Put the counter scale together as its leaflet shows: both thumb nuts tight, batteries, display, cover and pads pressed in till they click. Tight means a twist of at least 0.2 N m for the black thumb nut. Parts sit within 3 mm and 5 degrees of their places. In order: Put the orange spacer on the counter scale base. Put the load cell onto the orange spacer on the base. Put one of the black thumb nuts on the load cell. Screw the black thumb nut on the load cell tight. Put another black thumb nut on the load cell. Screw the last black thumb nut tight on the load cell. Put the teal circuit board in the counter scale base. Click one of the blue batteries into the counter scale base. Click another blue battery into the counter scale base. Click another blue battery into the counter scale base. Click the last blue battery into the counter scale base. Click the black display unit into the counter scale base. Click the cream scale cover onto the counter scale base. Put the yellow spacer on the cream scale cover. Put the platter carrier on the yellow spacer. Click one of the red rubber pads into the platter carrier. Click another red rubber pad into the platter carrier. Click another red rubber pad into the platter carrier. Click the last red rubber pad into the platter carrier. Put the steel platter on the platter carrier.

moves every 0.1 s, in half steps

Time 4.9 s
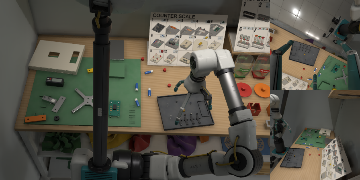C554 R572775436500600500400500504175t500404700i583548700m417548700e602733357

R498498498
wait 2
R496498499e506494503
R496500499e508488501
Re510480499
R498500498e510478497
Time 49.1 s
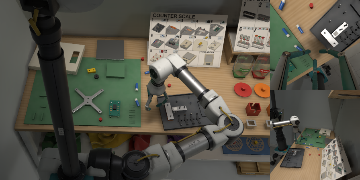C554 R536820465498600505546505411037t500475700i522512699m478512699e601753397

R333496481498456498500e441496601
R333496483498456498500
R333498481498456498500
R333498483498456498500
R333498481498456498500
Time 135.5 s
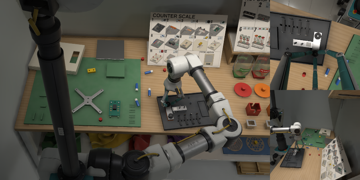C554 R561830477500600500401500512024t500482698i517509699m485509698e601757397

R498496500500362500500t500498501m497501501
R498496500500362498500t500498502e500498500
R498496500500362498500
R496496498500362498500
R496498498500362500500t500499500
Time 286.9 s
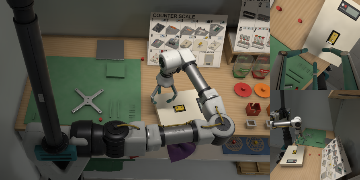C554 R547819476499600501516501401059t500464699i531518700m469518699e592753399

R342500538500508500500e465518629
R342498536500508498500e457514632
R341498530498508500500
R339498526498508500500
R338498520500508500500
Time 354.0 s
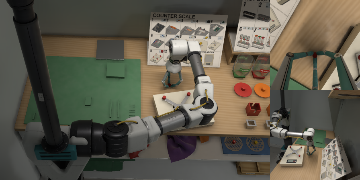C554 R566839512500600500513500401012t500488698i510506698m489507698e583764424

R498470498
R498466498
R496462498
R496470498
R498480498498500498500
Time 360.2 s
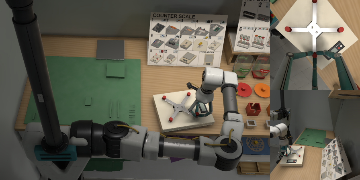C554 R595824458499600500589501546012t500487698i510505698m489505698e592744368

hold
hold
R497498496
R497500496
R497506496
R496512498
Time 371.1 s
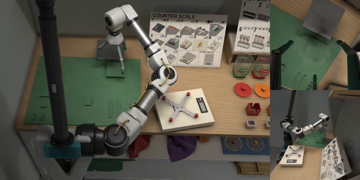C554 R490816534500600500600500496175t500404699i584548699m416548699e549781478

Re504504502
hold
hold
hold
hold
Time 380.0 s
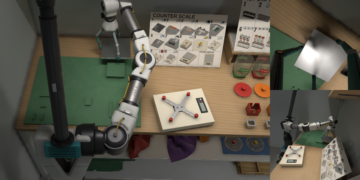C554 R483823560501600495600500503150t500445701i584544699m416543700e525771489

R536474410e596492460
R542478411502496500500e597484452
R546482411e594480445
R550484412502496502500
R552486412502496500500
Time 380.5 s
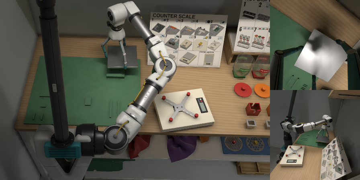C554 R494819541500600497600500506150t500445701i584544699m416543700e547768478

R554488412502494500500
R553488416502494500500
R549488419502494500500
R541488433
R529490449
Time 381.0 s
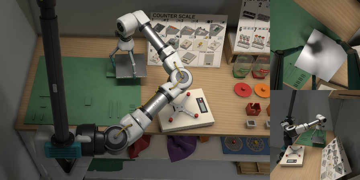C554 R505818525500600500600500510150t500445701i584544699m416543700e564770465

R516492470
hold
R499494494500500500500
hold
R498496498
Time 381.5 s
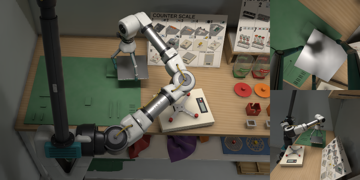C554 R506817522499600500600501510150t500445701i584544699m416543700e567770462

hold
R498498498e500496498
R498498498e501492496
Re499488494
R498498498e497484492
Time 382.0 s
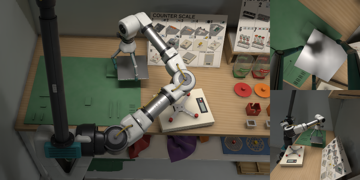C554 R506818522499600500600501510150t500445701i584544699m416543700e567769461

Re497480490
Re495474489
Re496472487
Re494468487
Re494466485
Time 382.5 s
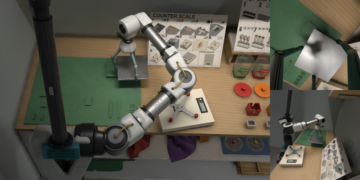C554 R506817522499600499600501510150t500445701i584544699m416543700e566763459

Re494466487
Re494468487
Re494466487
Re494466487
R498494498e493466489
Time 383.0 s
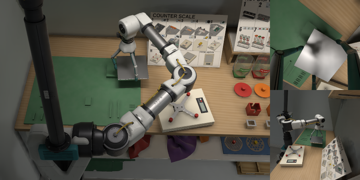C554 R506818522499600499600501510150t500445701i584544699m416543700e565755456

Re493470491
Re493472491
R496494498e493476493
Re495480493
R498494498
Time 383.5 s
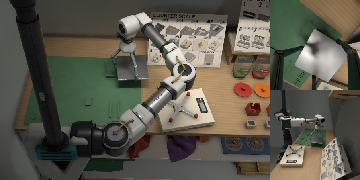C554 R506818522499600499600501510150t500445701i584544699m416543700e563748454

hold
Rm568490504
hold
hold
R512492481502498498500
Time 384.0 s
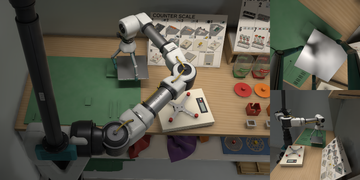C554 R506817522499600500600501510150t500445701i584544699m416543700e563748453

R530494468
R553492448500496498500
R567492436500496500500
R576492427500496500500
R578492423500496500500e561506415
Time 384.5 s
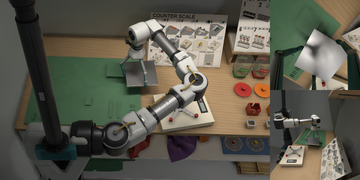C554 R519817511500600501599500513150t500445701i584544699m416543700e573749442

R578492423e558504411
R578492425498496500500e552506412
R578494425498496498500e548506409
R580494426498494498500
R580494424
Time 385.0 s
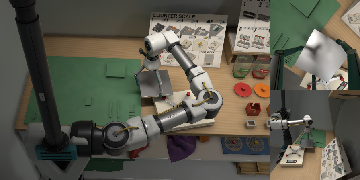C554 R537817495500600500599500516150t500445701i584544699m416543700e585750422

R580492424500496500500
R578494423500496500500
R578494423500496500500
R578494423500496498500
R578494425500496498500
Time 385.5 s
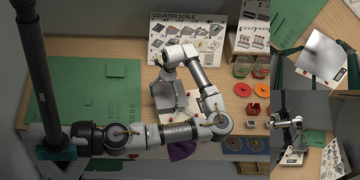C554 R553816480499600501598501519149t500445701i584544699m416543700e592753399

R574498429500496498500
R567506436498496498500
R548520452
R530528472
R512522485
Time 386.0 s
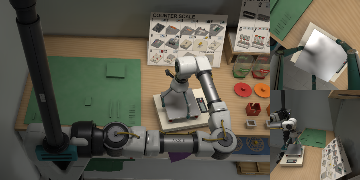C554 R567820468500600501598500521149t500446701i584544700m416543700e593756383

hold
hold
hold
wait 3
R496494501
R496494503
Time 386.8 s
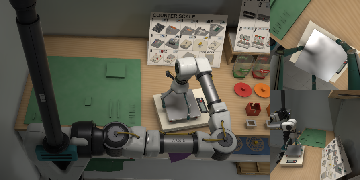C554 R568821468500600500598500521149t500446701i584544700m416543700e593756382

hold
hold
hold
R498498498
R499502496500498500500
R499504496
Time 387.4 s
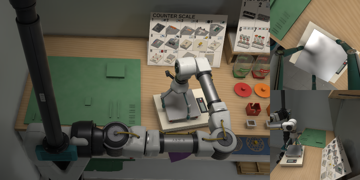C554 R567822468500600500598500521149t500446701i584544700m416543700e593756383

R499506496
R499508496500500500500
R498510498
R498508498
hold
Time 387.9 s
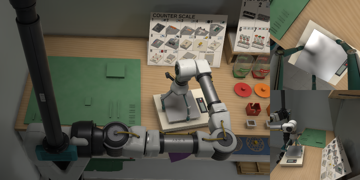C554 R568825468500600500598500522149t500446701i584544700m416543700e593756382

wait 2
R496496498t501504500
R494498497498500500500t501504500
Rt501504500
Rt501504500
Rt501504500
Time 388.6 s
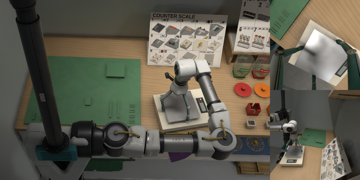C554 R567825468499600499598501522149t500446701i584544699m416543700e593756383

Rt501504500
Rt501504500
Rt500491500i482499504m517499504
Rt500485500i518511491m482511491
Rt500484500i520512490m480512490
Rt500498500i521511489m479511489
R498498498t500503500i504503498m496504498
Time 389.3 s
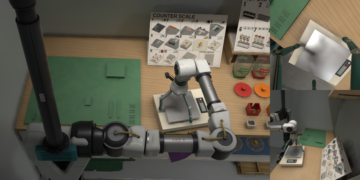C554 R567825468499600499598501522175t500430701i601555691m399554691e593756383

Rt500502499i494499503m506500503
Rt500498499i491498505m509498505
Rm507499503
Rt500498499i497499502
hold
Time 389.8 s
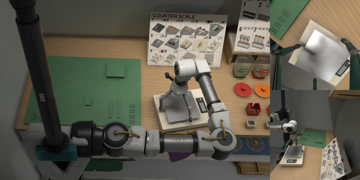C554 R567825468500600499598501522175t500431700i596555694m405555694e593756383

Ri499500500
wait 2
R498488498
R498478498
R498464500
R498454500
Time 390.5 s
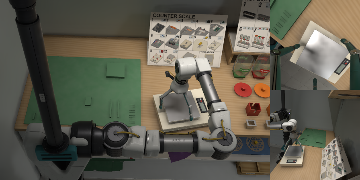C554 R567821468500600499598501522175t500431700i595555694m405555694e593756383

R498452500
R498458498
R497472496
hold
hold
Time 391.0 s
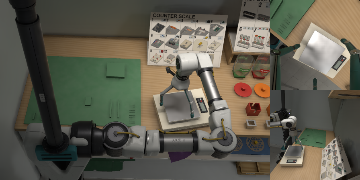C554 R567815468500600499598501522175t500431700i595555694m405555694e593755384

hold
R498478500t500484500i479488506m521488506
R494458501t500478500i484491506m516491506
R475440505t500481500i495497503m505497503
R453432508t500489499
R424436514t500495500i503502500
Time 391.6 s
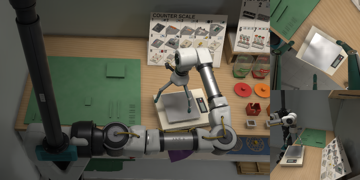C554 R565808468499600499598501522175t500407700i582547699m418548699e593754387

R403444520
R397456521
R401464520
R421472516
R440480511
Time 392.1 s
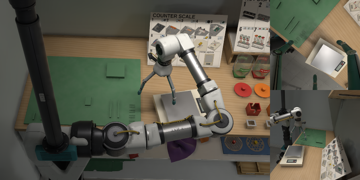C554 R544797473500600499598500522175t500404700i584548699m416549699e591751403

R465488506
hold
Re503492494
hold
hold
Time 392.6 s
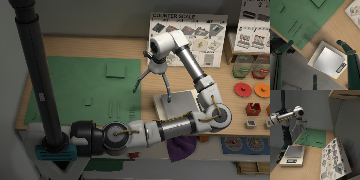C554 R540796474500600499598500522175t500404700i584548699m416549699e590749406

hold
hold
hold
hold
hold
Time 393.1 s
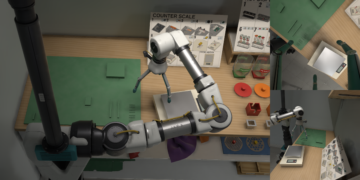C554 R540796474500600499598501522175t500404700i584548699m416549699e590749406

hold
hold
hold
hold
hold
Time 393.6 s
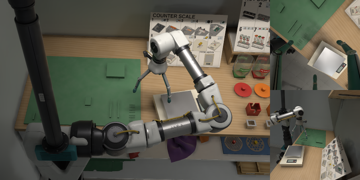C554 R540796474500600499598501522175t500404700i584548699m416549699e590749406

done
